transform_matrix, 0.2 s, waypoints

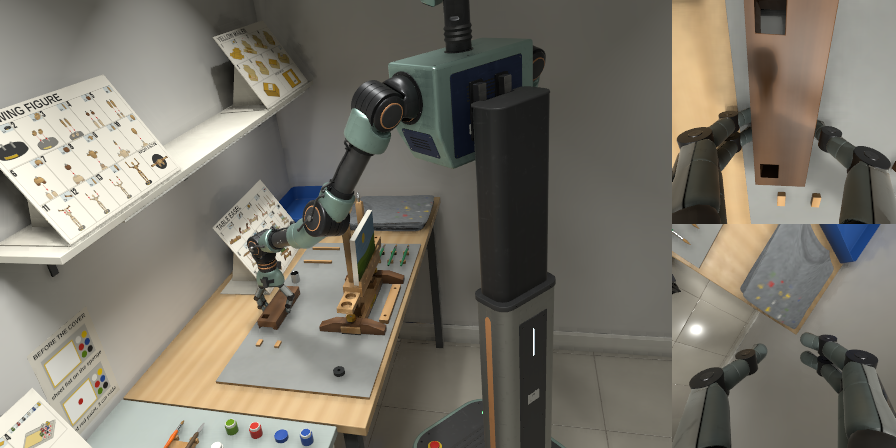R 553 -289 361, 43 -13 -89, 88 -14 45, 36, tips 0 -27 146, 12 26 146, -12 26 146. L 461 449 34, 0 0 -100, -76 -65 -1, 58, tips 0 37 145, 12 -38 146, -12 -38 146. Base. Camera -967 957 992, 80 -43 -42, -53 -84 -15
right matrix: 0.181 0.884 0.430 0.553 0.982 -0.136 -0.134 -0.289 -0.060 0.446 -0.893 0.361; gripper: 0.036; thumb: 0.000 -0.027 0.146; index: 0.012 0.026 0.146; middle: -0.012 0.026 0.146
left matrix: 0.647 -0.763 0.005 0.461 -0.763 -0.647 0.004 0.449 0.000 -0.006 -1.000 0.034; gripper: 0.058; thumb: 0.000 0.037 0.145; index: 0.012 -0.038 0.146; middle: -0.012 -0.038 0.146
base: 0.000 0.000 0.000

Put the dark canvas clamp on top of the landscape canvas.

right matrix: 0.181 0.884 0.430 0.553 0.982 -0.136 -0.134 -0.289 -0.060 0.447 -0.893 0.361; gripper: 0.037; thumb: 0.000 -0.028 0.145
left matrix: 0.648 -0.762 0.004 0.462 -0.762 -0.648 0.000 0.450 0.002 -0.003 -1.000 0.060; gripper: 0.043; thumb: 0.000 0.013 0.139; index: 0.012 -0.017 0.142; middle: -0.012 -0.017 0.142
